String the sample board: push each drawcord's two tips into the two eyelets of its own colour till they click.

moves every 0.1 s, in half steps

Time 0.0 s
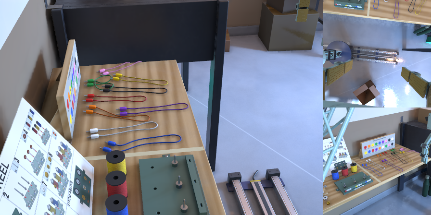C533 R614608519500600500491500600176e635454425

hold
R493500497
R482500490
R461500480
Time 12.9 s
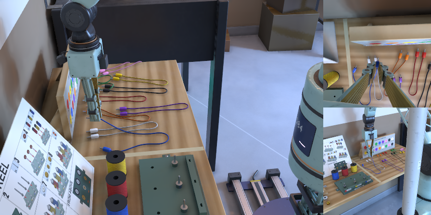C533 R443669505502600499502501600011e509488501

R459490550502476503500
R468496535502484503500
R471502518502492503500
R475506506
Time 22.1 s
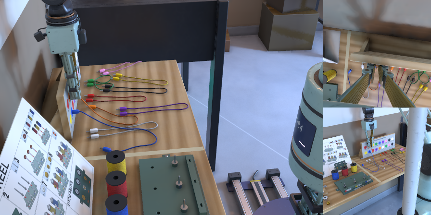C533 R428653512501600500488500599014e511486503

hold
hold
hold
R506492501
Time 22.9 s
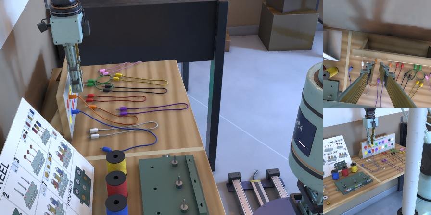C533 R430647515499600500488500599019e516481504

R506524579501510497500
R503554593501512497500
R504554595499510498500
R506550594501510502500
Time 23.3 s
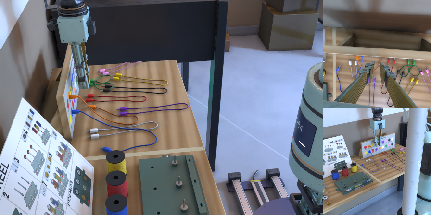C533 R432655535500600499496501600022e513486516

R503556590501510502500
R503560572503508501500
R503560553
R501554528503502501500
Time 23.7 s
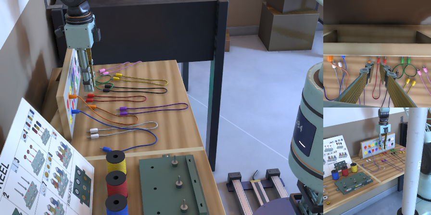C533 R432668549501600499501501600022e509495527

R502540511
R502524499
R501514497
hold
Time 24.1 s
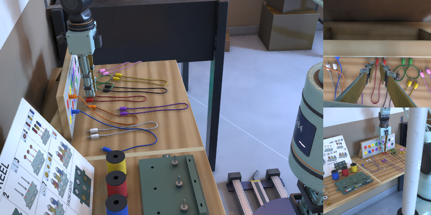C533 R432672549500600500501500600022e506499528

hold
hold
R500512500
R498524501
R497532499
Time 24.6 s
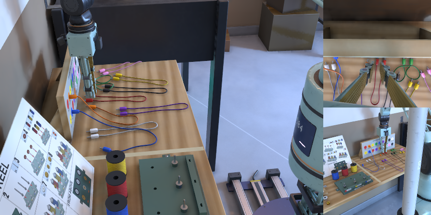C533 R432675549500600500501500600022e505500528

R499532498
R500526500
R500516500
R500504500501500502500
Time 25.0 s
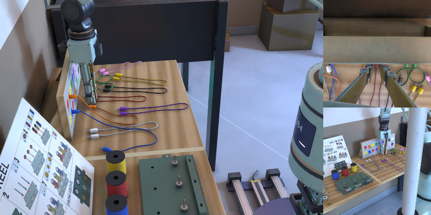C533 R432680549501600500501500600022e503504528

hold
hold
R501500502500500500478
hold
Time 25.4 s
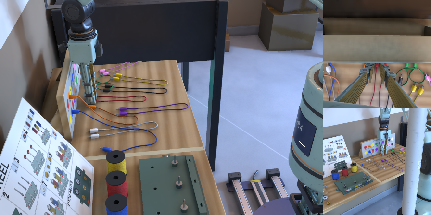C533 R432680549500600500501500600022e503504528

R500500500
hold
hold
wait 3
R500490500
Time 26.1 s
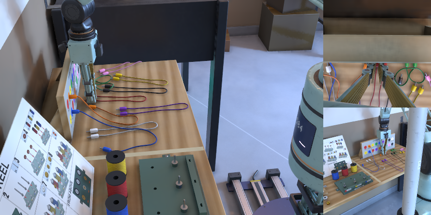C533 R432680549500600500501500600011e503504528

R500478496
R504464476500496500500
R507458455500494500500
R512460433502490499500
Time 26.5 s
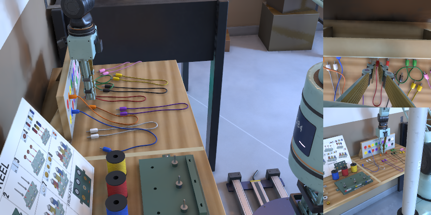C533 R433674544499600500499500600011e506498525

R513466420501488497500
R510476420498486497500
R506482432498488497500
R500492452496492498500
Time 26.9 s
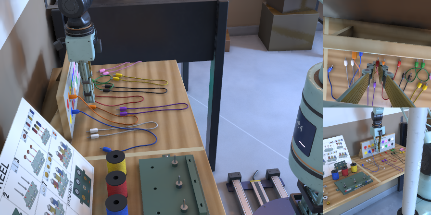C533 R435668529500600501490499599011e508492514

R493500467497496499500
R486502483
R481502493
R479502497
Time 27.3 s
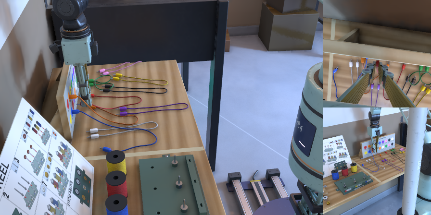C533 R433668524500600500488500599011e507493511

R478502500
R482502497
R484500498
hold
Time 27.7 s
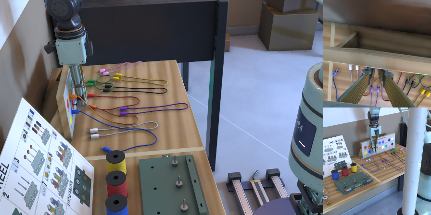C533 R429668524501600500488500599011e505495511

hold
hold
hold
hold
hold
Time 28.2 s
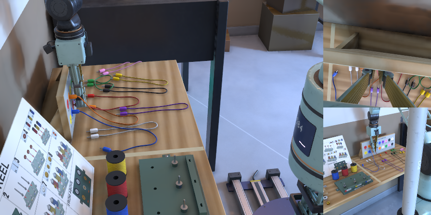C533 R428668524500600500488500599011e505495511

R493500500
R486500500
R482500497
R480500499
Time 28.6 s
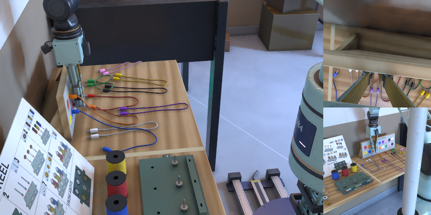C533 R427668523501600500488500599011e504496511

hold
hold
hold
hold
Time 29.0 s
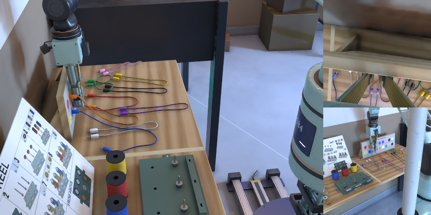C533 R426668523501600500488500599011e504496511

R494500499
R497500499500500504510
R497500499499500503508
hold
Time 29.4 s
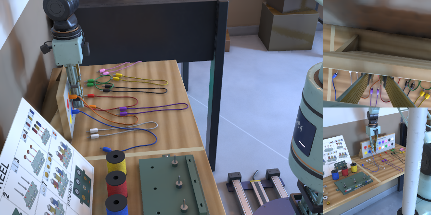C533 R426668523500600500488500599019e505496511

hold
R503500501
R511496502
R518488503
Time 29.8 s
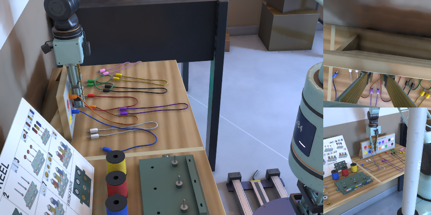C533 R428668523500600500488500599019e505495511

R525466503
R529446505500500500503
R525430513500504500500
R516432521501510497500
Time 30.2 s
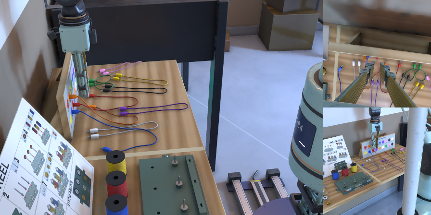C533 R433656525498600500490500600022e512486511

R513462535500520496500
R514500544499530498500
R514532548499534498500
R515544542501532497500
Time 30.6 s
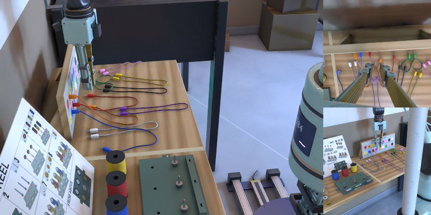C533 R436656534500600500511500599022e514485516

R511560531502520499500
R506572517
R502566506
R501548502
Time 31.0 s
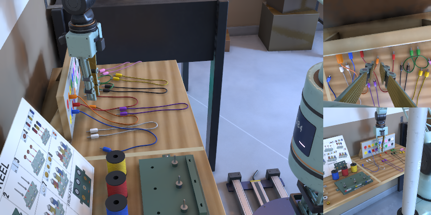C533 R437670537500600500517500599022e509493520

R502524499
R500512500
hold
hold
hold
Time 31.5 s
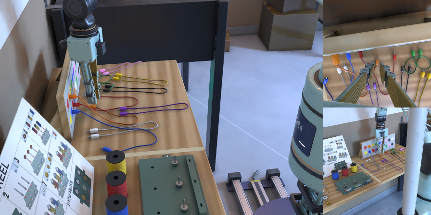C533 R437672537500600500517500599022e507495520

R500510500
R500522500
R500532500
R500532500
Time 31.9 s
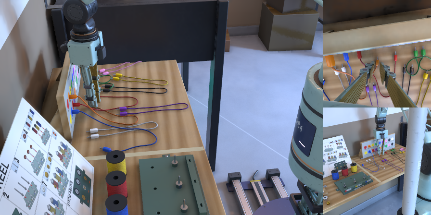C533 R437677537500600500517500599022e506497521

R500526500
R500516500
R500506500
hold
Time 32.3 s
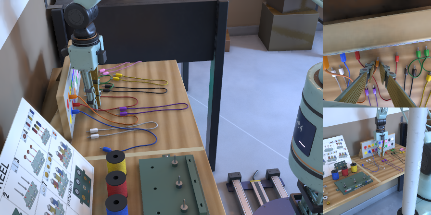C533 R437680537500600500517500599022e504500521

hold
R500500500500500500478
R500500500
hold
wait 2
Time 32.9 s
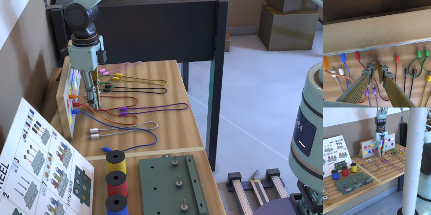C533 R437680537500600500517500599011e504500521

hold
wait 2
R500488500
R499474503
R496460512500492500500
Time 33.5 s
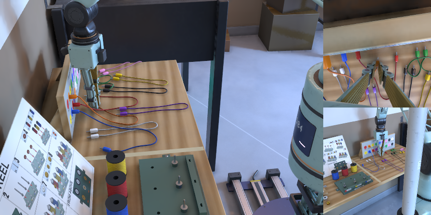C533 R437678537500600500517500599011e505498521

R490456521499482498500
R485460529499474498500
R484468531499468498500
R487478528500470500500
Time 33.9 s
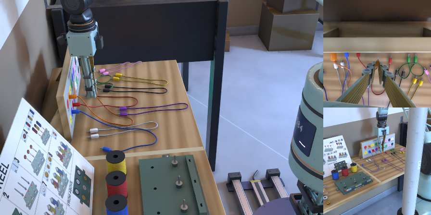C533 R434669543500600500499500600011e508495523

R484486520501478502500
R481494512501488502500
R478502507
R476504503
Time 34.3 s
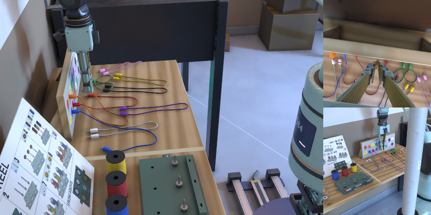C533 R430668546500600500488500599011e507496525

R476504499
R479500497
R483500496
hold
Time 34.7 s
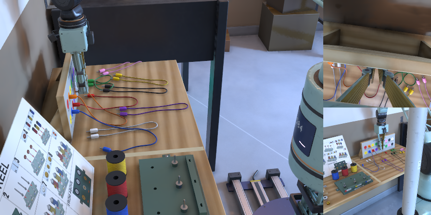C533 R427668546501600500488500599011e505499524

R493500500
hold
hold
hold
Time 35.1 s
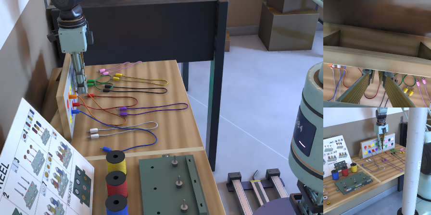C533 R426668545500600500488500599011e505499524

R493500500
R486500497
R482500497
R482500497
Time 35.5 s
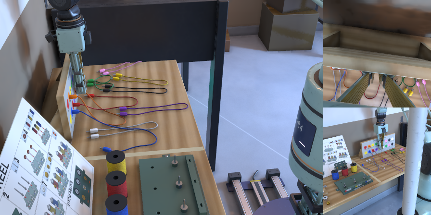C533 R425668545501600500488500599011e505500524

hold
R490500499
hold
hold
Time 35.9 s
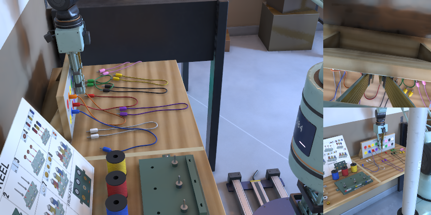C533 R424668545501600500488500599011e504501524

R496500500
R497500499499500503510
R497500499499500503508
R497500499
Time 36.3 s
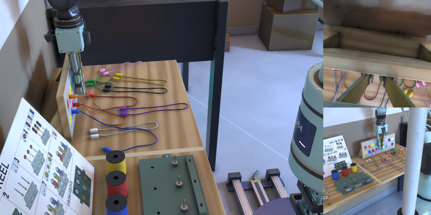C533 R423668545500600500488500599018e504500524

hold
R503500501
R508490502
R513480506500500500503
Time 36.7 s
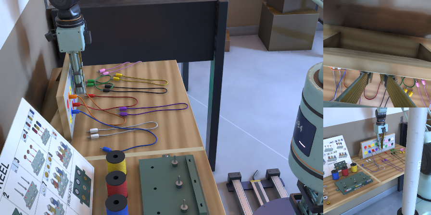C533 R424667545500600500488500599019e505499524

R513470520
R510472541
R503496572
R495526596
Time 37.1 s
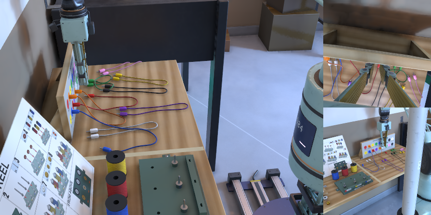C533 R426663556500600500488500599022e508497529

R492544602
R492540595500498500500
R495528577
R496522557
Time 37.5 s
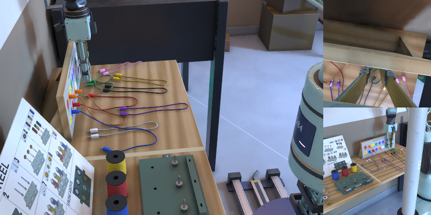C533 R424671574501600498487502599022e506507542

R498514534
R497508518
hold
hold
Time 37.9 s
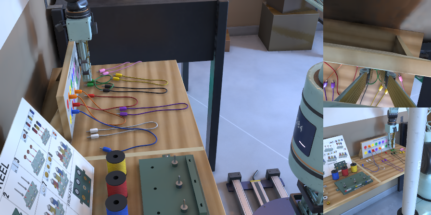C533 R424672578500600499487501599022e505509545

hold
R499508503
R498520504
R499534503502502499500
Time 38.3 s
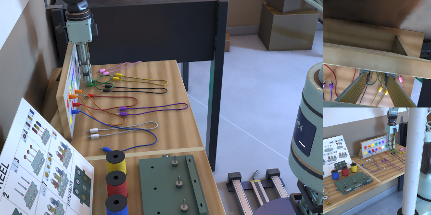C533 R424675578500600500487500599022e505510545

R502540503
R511528502
R521512503
R520502501
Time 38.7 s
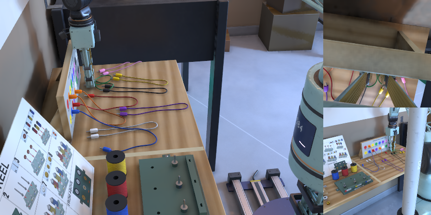C533 R427680579500600500488500599022e504513546

R513502501
R506500501
hold
hold
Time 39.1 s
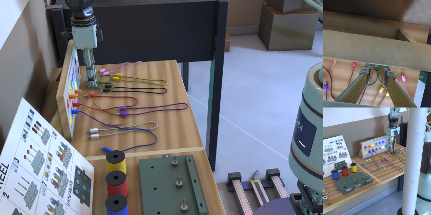C533 R428680579500600500488500599022e505512546

R500502500500500500490
R500500500500500500490
R500500500500500500490
R500500500500500500494
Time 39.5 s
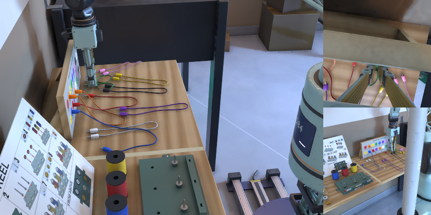C533 R428680579500600500488500599012e504512546

R500500500500500500494
R500500500500500500494
hold
hold
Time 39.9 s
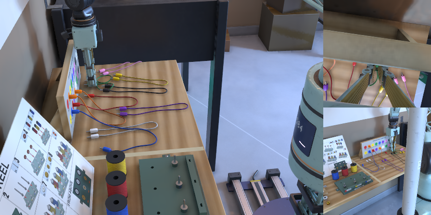C533 R428680579500600500488500599011e504512546

hold
R499488498
R501474494
R504456481
R506448465
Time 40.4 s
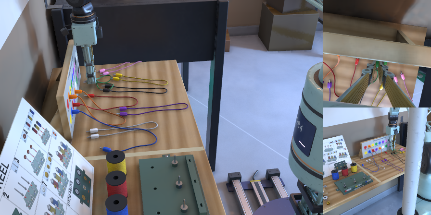C533 R428675577499600500488500599011e506508544

R506450453
R505462452
R492486465
R484500482
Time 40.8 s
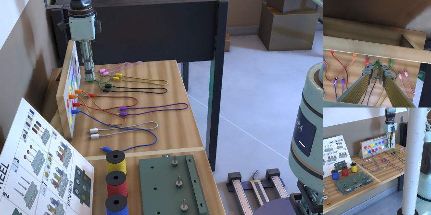C533 R429667569499600501488499599011e508501538

R477508493
R477504498
R480500499
R483498499
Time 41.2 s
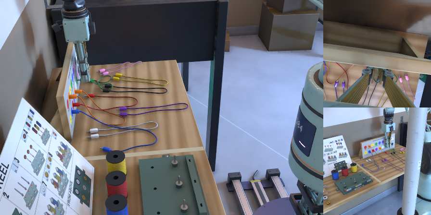C533 R424668568501600500488500599011e506504537

R489500498
hold
hold
hold
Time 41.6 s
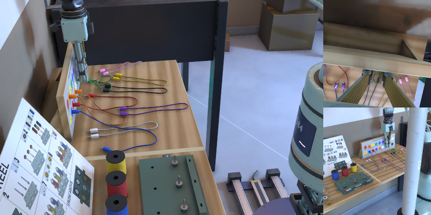C533 R423668567500600500488500599011e506505537

R493500500
R487500499
R483500499
R480502499
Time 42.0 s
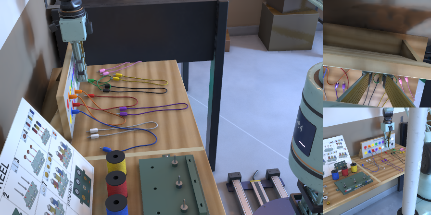C533 R422668567501600500488500599011e505506537

hold
hold
hold
R496500500
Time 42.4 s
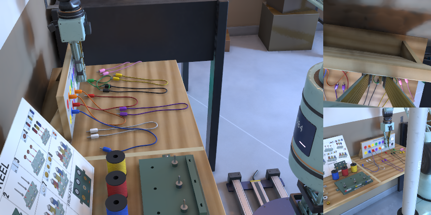C533 R421668567501600500488500599011e504506537

R498500501499500503510
R498500501499500503508
hold
hold
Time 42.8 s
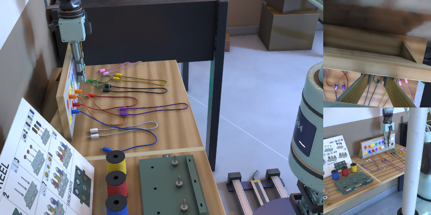C533 R421668567500600500488500599019e505506537

hold
R507492500
R517482504500502500503
R532474517500506500500
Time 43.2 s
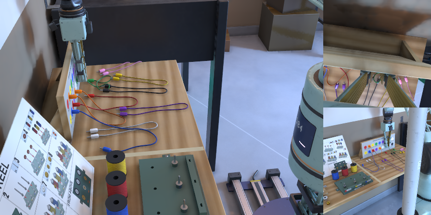C533 R422666567500600500489500599020e506504537

R547476536500510500500
R566492555499518498500
R579508571499526498500
R583520577499528498500
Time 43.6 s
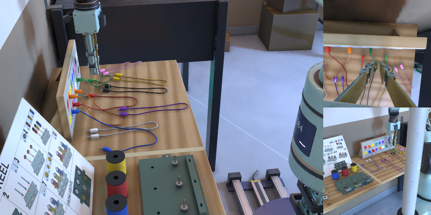C533 R435665578500600500501500600022e513498544

R581518579500528500500
R578518573501528497500
R570520564501526497500
R549522547501518497500
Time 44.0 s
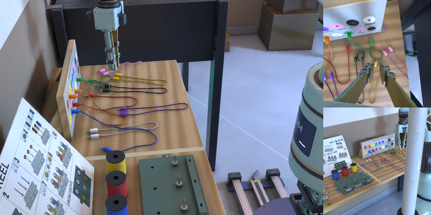C533 R451669593499600499521501598022e520496555

R529522527
R512518511
R504512502
R500506500
